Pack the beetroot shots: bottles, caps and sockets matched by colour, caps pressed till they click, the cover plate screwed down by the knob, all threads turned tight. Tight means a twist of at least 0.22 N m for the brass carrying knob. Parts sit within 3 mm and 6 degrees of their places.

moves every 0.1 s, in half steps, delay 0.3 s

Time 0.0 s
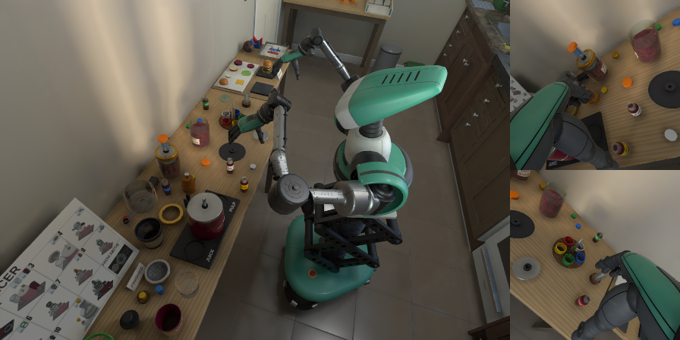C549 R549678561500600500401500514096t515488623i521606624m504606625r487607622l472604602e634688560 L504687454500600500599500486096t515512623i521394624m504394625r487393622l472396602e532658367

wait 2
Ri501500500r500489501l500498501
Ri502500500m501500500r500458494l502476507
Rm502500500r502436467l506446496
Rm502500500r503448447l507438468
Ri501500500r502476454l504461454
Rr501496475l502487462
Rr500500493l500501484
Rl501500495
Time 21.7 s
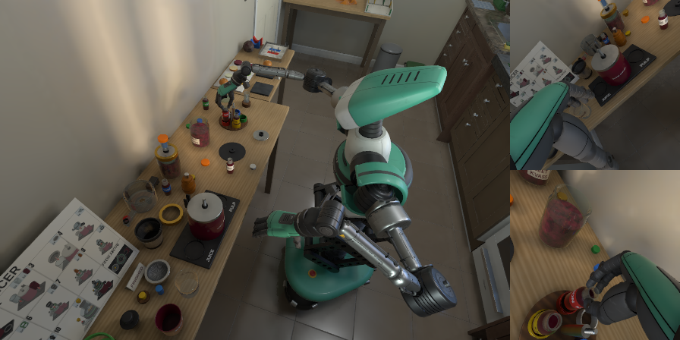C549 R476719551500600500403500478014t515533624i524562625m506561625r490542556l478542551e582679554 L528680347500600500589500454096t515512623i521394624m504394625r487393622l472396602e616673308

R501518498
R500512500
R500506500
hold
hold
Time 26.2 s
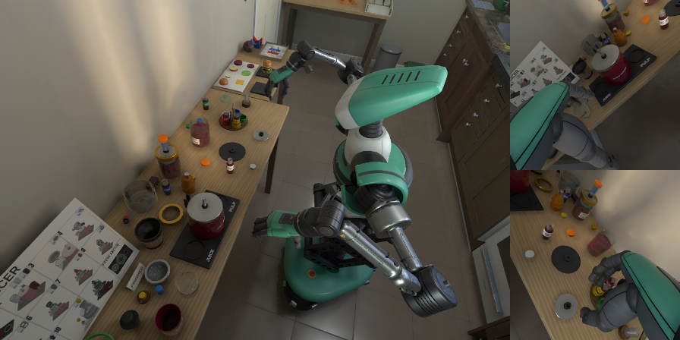C549 R535679520500600500402500478041t515519624i524575625m506575625r490540566l479539560e624669562 L527679347500600500589500454096t515512623i521394624m504394625r487393622l472396602e615673307

B533519505
B537522505
B540524506
B543525506
B545526507
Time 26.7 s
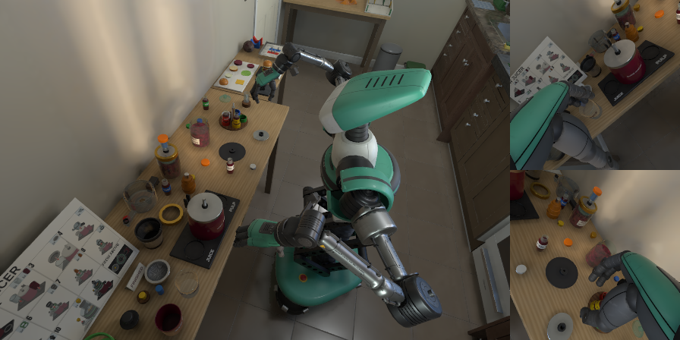C549 R519679512500600500403500477041t515519624i524575625m506575625r490540566l479539560e609669557 L514679339500600500589500455096t515512623i521394624m504394625r487393622l472396602e604673302

B546526507
B546527507
B546526507
B544526506
B542524506
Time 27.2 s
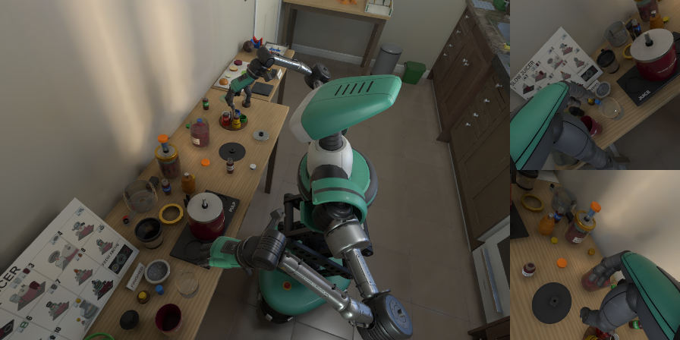C549 R492679499500600500403500474041t515519624i524575625m506575625r490540566l479539560e583669546 L491680326500600500590500457096t515512623i521394624m504394625r487393622l472396602e583673291

B539523506
B536521506
B531518505
B526515504
B521512503
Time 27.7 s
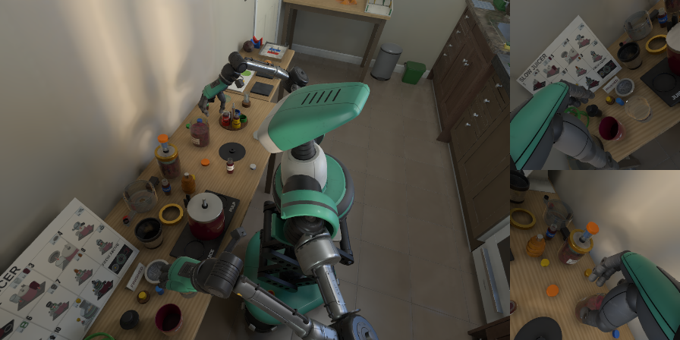C549 R467679486500600500404500472041t515519624i524575625m506575625r490540566l479539560e556669535 L470680313500600500591500459096t515512623i521394624m504394625r487393622l472396602e562673280

B516509502
B510506501
hold
hold
hold
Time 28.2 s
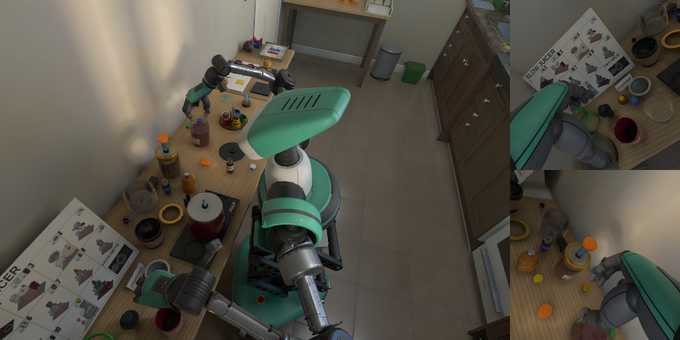C549 R454679479500600500404500471041t515519624i524575625m506575625r490540566l479539560e541669528 L459680306500600500592500461096t515512623i521394624m504394625r487393622l472396602e550673273

hold
hold
hold
hold
hold
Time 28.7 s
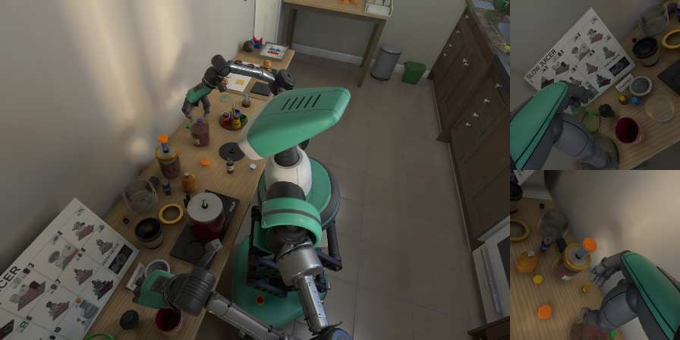C549 R454679479500600500404500471041t515519624i524575625m506575625r490540566l479539560e540669528 L459680306500600500592500461096t515512623i521394624m504394625r487393622l472396602e549673273

L498500504
L489502515500498500500
L478506532
L467510554500496500500
L457514569500494500500
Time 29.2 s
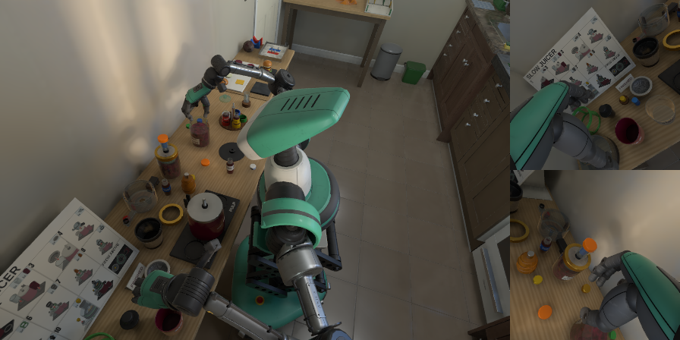C549 R454679479500600500404500471041t515519624i524575625m506575625r490540566l479539560e540669528 L458680306500600500592500461096t515512623i521394624m504394625r487393622l472396602e549673273

L448518580500492500500
L443522587500492500500
L441524590500492500500
L443526591500492500500
L443530591499492497500
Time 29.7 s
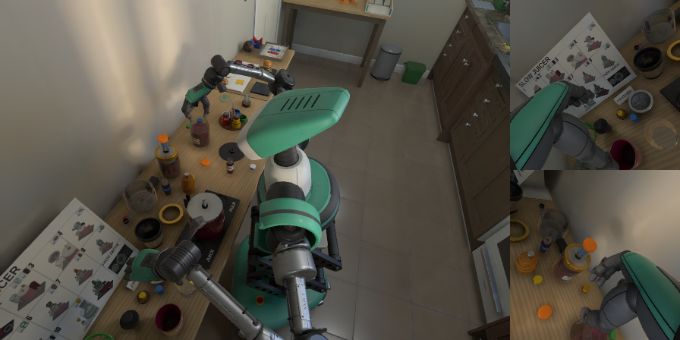C549 R454679479500600500404500471041t515519624i524575625m506575625r490540566l479539560e540669528 L448683322501600500594499465096t515512623i521394624m504394625r487393622l472396602e537670271

L443532591500492496500
L442534589500492496500e388504541
L443538587499492497500e399500547
L443538587497492497500
L445540588497492497500
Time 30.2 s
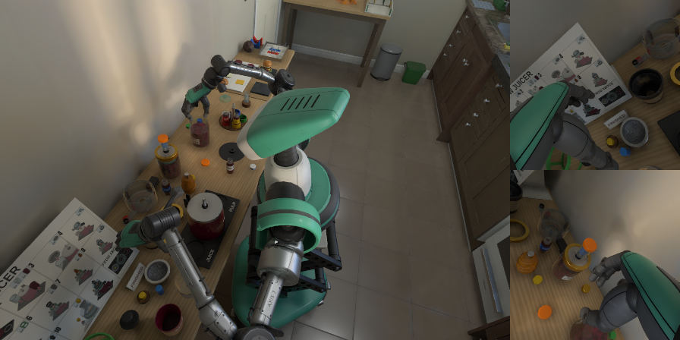C549 R454679479500600500404500471041t515519624i524575625m506575625r490540566l479539560e540669528 L433691346504600500596496472096t515512623i521394624m504394625r487393622l472396602e507670275

L445542586499492497500
L444544583499492497500
L444546583499492497500
L446548584498492495500
L447550582498492495500e444508583
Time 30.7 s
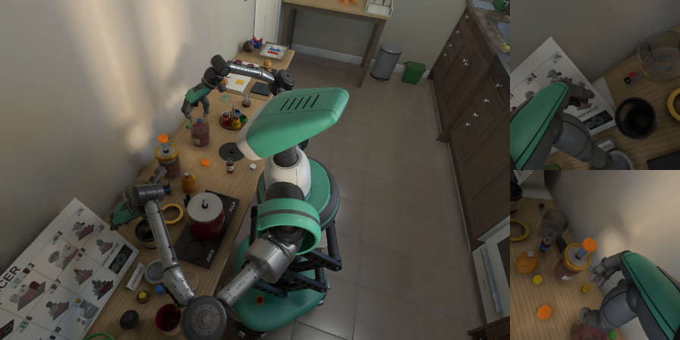C549 R454679479500600500404500471041t515519624i524575625m506575625r490540566l479539560e540669528 L419701368508600498598492479096t515512623i521394624m504394625r487393622l472396602e482672290

L448552578499492497500e453508582
L452548569499494497500
L459546557499496497500
L471542540499496497500
L483538521499498497500
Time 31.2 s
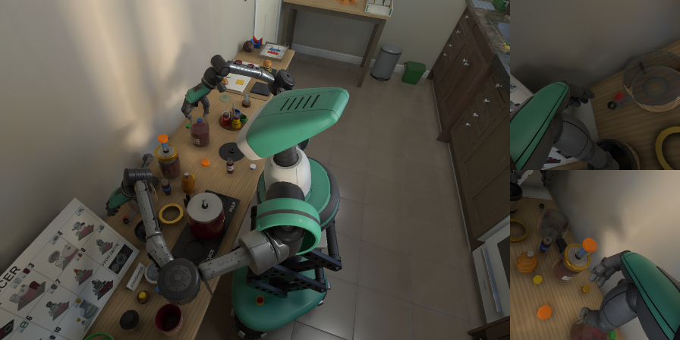C549 R453679479500600500404500471041t515519624i524575625m506575625r490540566l479539560e540669528 L405714390513599497598487487096t515512623i521394624m504394625r487393622l472396602e466675311

L492522508
hold
hold
hold
hold
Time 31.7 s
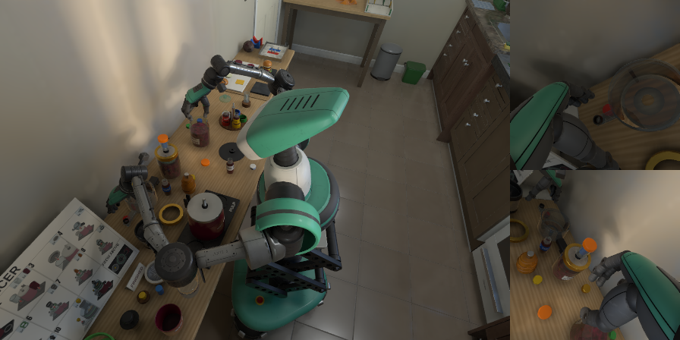C549 R453679479500600500404500471041t515519624i524575625m506575625r490540566l479539560e540669528 L400723398515599496598484489096t515512623i521394624m504394625r487393622l472396602e461678323

L503516499500502500500
L505530498500504500500
L508540497500506500500
L507536499500506500500
L506534500
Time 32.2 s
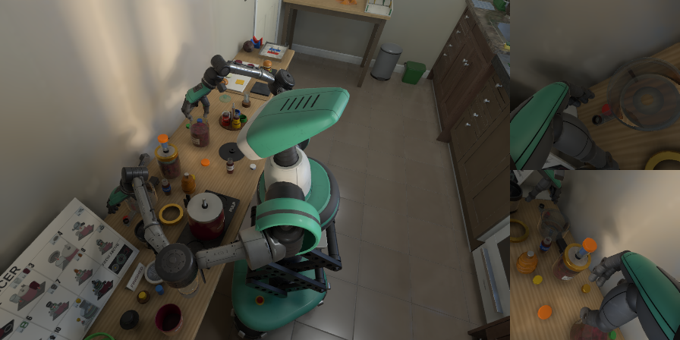C549 R454679479500600500404500471041t515519624i524575625m506575625r490540566l479539560e540669528 L400725398515599496598484487096t515512623i521394624m504394625r487393622l472396602e461679323

L502526501
L500524500e503506499
L503522499e501502498
L503522499
L502522501
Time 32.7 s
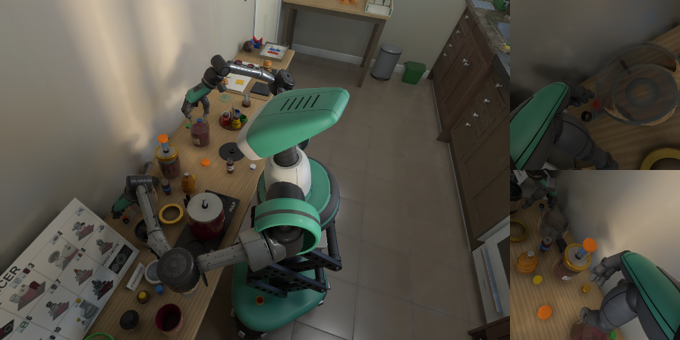C549 R454679479500600500404500471041t515519624i524575625m506575625r490540566l479539560e540669528 L401734397515599496598484484096t515512623i521394624m504394625r487393622l472396602e462683322

L500518500
L500514500
L500512500
L500510500
hold
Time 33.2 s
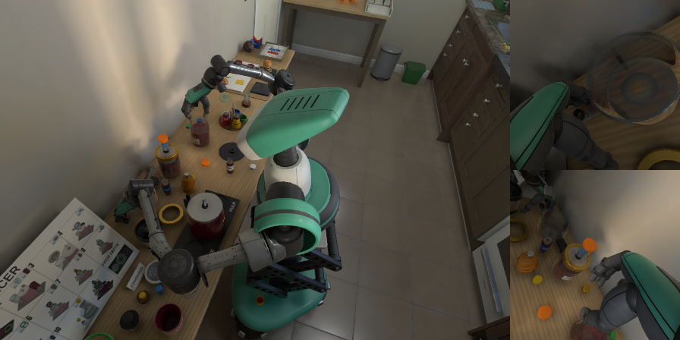C549 R454679479500600500404500471041t515519624i524575625m506575625r490540566l479539560e540669528 L401739397515599496598484484096t515512623i521394624m504394625r487393622l472396602e462685322

hold
hold
L495504496499498497500
L492504494499494497500
L488506493499492497500m500498500
L486506492498492499500
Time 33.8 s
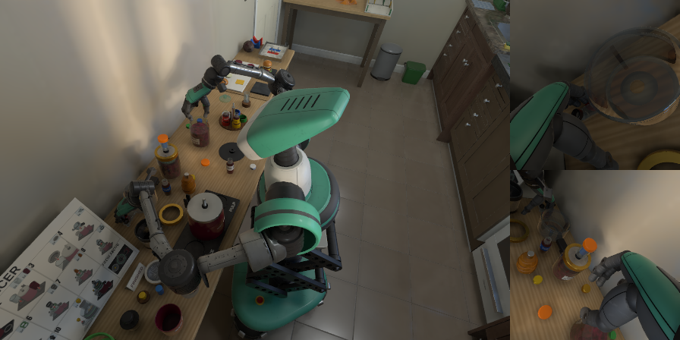C549 R454679479500600500404500471041t515519624i524575625m506575625r490540566l479539560e540669528 L401740397514599496598485485096t515512623i521394624m504394625r487393622l472396602e462685322

L486506492498492499500
L486506492499492497500m499499501
L487504490499486497500m499499501
L487504488499482497500
L488506487499478497500
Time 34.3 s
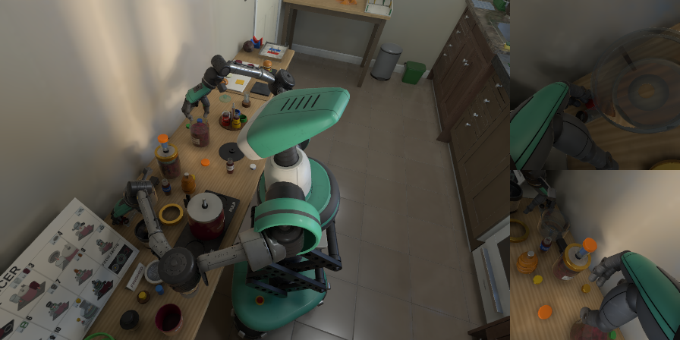C549 R454679479500600500404500471041t515519624i524575625m506575625r490540566l479539560e540669528 L398740396514599496598486490096t515512623i521394624m505394625r487393622l472396602e462685323

L489506485497478497500
L489506485497478497500m499501501
L488506482497478497500
L488506482499476497500
L490506483499478497500m500501500
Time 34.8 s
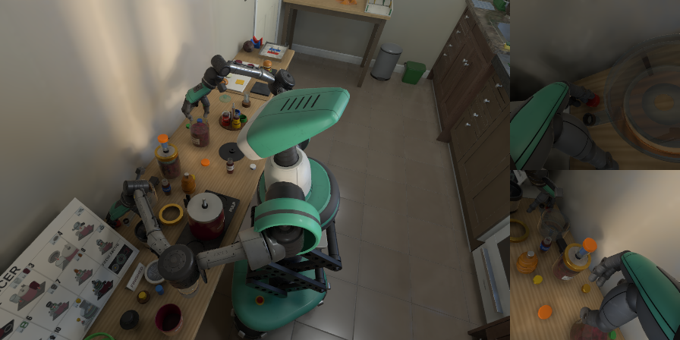C549 R454679479500600500404500471041t515519624i524575625m506575625r490540566l479539560e540669528 L395740394515599497599485506096t515512623i521394624m504392625r487393622l472396602e461685325

L494506489499486497500m500501500
hold
Lm500501500
hold
L503502499
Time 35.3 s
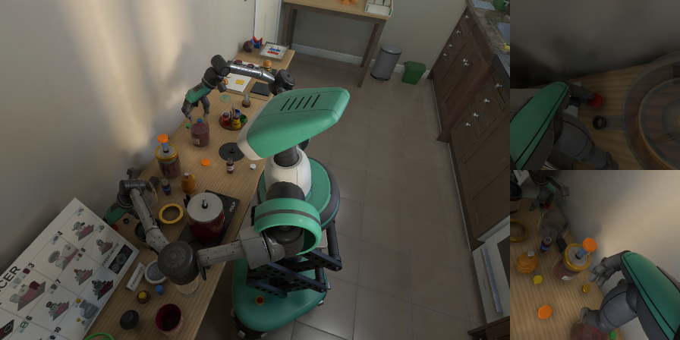C549 R454679479500600500404500471041t515519624i524575625m506575625r490540566l479539560e540669528 L392740390515599499596486523096t515512623i521394624m504393625r487393622l472396602e461685328

L503488503e496486505
L506468507
L511450511500502500500
L517444511501504503500
L523434512501508507500
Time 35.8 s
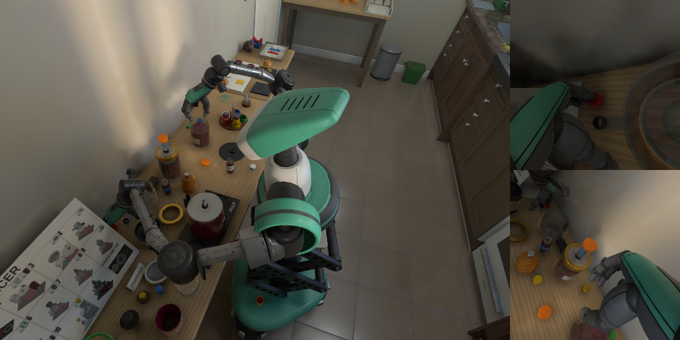C549 R454679479500600500404500471041t515519624i524575625m506575625r490540566l479539560e540669528 L392740390516599498596485523096t515512623i521394624m504394625r487393622l472396602e460685328

L530426512503510510500
L533422509503512510500
R499500497 L536422506503512510500e508468471
R489502485500502500500 L541424491503514510500e513468458
R474506468500506500500 L543424470503514510500e521472444
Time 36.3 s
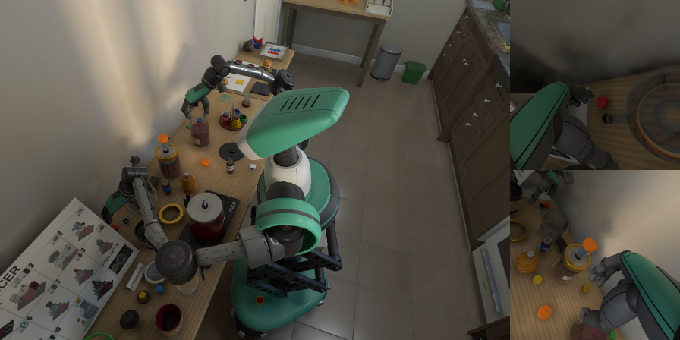C549 R454679479500600500404500471041t515519624i524575625m506575625r490540566l479539560e540669528 L397725393511599499598489519096t515512623i521394624m504394625r487393622l472396602e461679325

R459510448502510501500 L547430448501514509500e531478430
R446512432502512501500 L548432435500514506500e538478423
R438514420500514500500 L550432430501516503500
R433518416500516500500 L551434428501516498500
R429520415499516502500 L551438424501516498500
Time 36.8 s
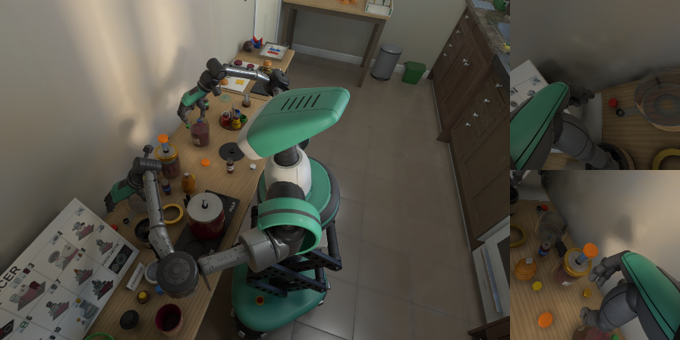C549 R447681471500600500403500476041t515519624i524575625m506575625r490540566l479539560e526669527 L408703387500600500600500505096t515512623i521394624m504394625r487393622l472396602e467670308

R429526415499516502500 L554452416499516497500
R433536416502516501500e404498445 L556466411498514499500
R437544418502514501500 L556478406500514500500
R436550420501514503500 L557484404501514498500
R435554421499514502500 L557488404499514497500
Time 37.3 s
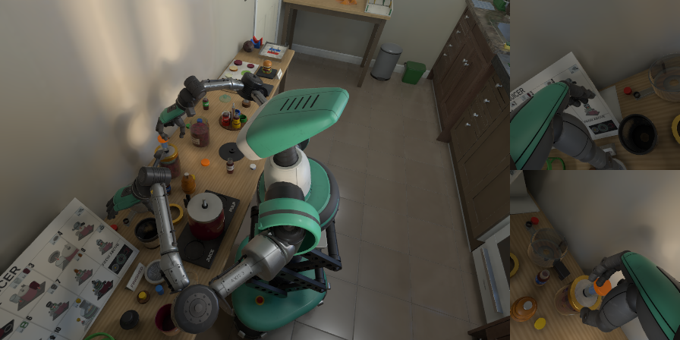C549 R431685452501600500401500488041t515519624i524575625m506575625r490540566l479539560e502670519 L420689369500600500600500492096t515512623i521394624m504394625r487393622l472396602e479668293

R435552421499514502500 L556486406499514497500
R436552424499514502500 L556484406501514498500
R437554422499516502500 L558484405501514498500
R436552424499516502500e447510413 L558486405500514500500
R434552423501514503500e453508409 L557486404500514500500
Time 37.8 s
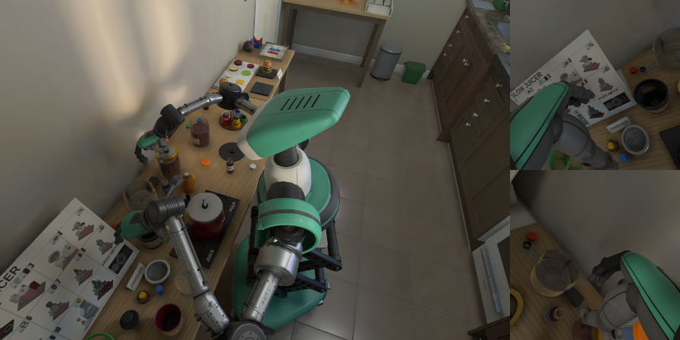C549 R414698431501600500400501501041t515519624i524575625m506575625r490540566l479539560e481672501 L435685345499600500598500480096t515512623i521394624m504394625r487393622l472396602e505669276

R434554423501514503500e460510403 L556484406500514500500
R436554424499514502500 L551484413501514498500e589516504
R437556427499514502500 L548488420499512497500
R439566432499514502500 L539492436499510497500
R444574436499512502500 L529494451498506499500
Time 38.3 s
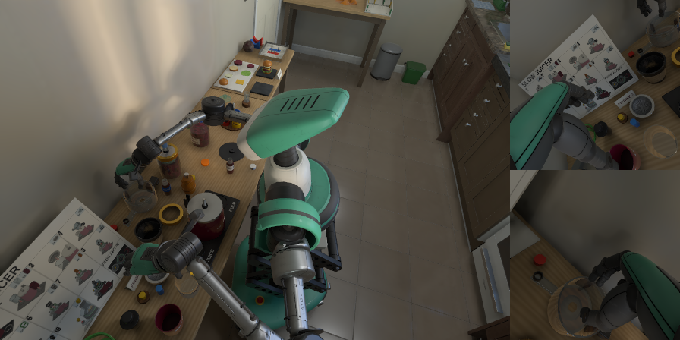C549 R397712410500600500401500514041t515519624i524575625m506575625r490540566l479539560e468676478 L450681321499600500595501468096t515512623i521394624m504394625r487393622l472396602e537670271

R449572445499510502500 L515494474500504500500
R456566454499510502500
R470554468
R483542484501504503500
R493524497
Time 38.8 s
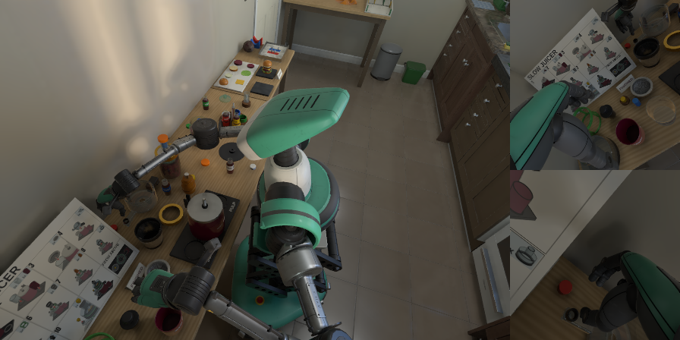C549 R383729392501600500403501525041t515519624i524575625m506575625r490540566l479539560e465681450 L459679306500600500592500461096t515512623i521394624m504394625r487393622l472396602e549673273

R497510501
hold
hold
R500512500t500502500i500498500m500498500
R500526500t500504500
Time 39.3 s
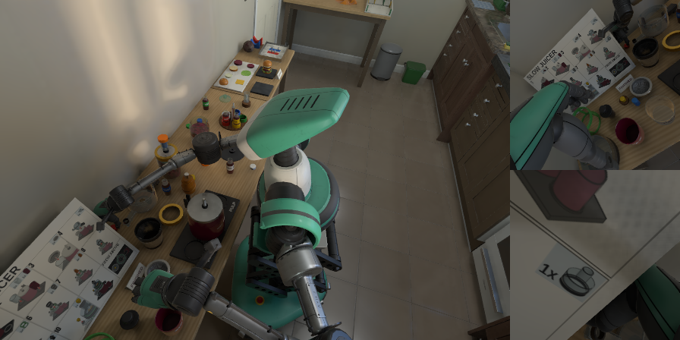C549 R379738387500600500404500529041t515519624i524575625m506575625r490540566l479539560e467684437 L459679306500600500592500460096t515512623i521394624m504394625r487393622l472396602e549673273

R501534498t500502500
R500530500t500503500i500498500m500499500
R500518500t500499500i500499500
hold
Rt500499500i500501500
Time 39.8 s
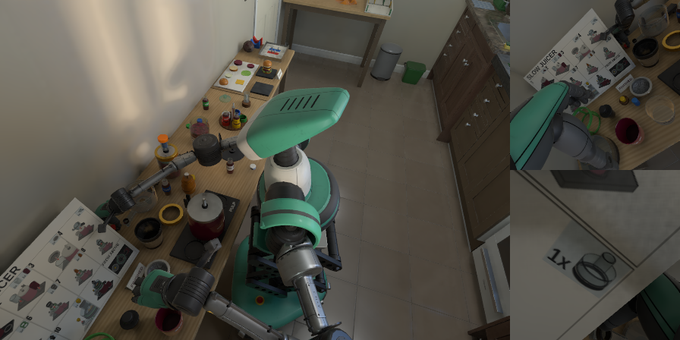C549 R378742387500600500404500529037t515521624i524573625m506573625r490540566l479539560e468686436 L459679306500600500592500460096t515512623i521394624m504394625r487393622l472396602e549673273

Rt500502500i500497500m500498500
Rt500508500i500491500m500492500
Rt500512500i500488500m500488500
Rt500511500i500487500m500488500
Rt500501500i500499500m500495500
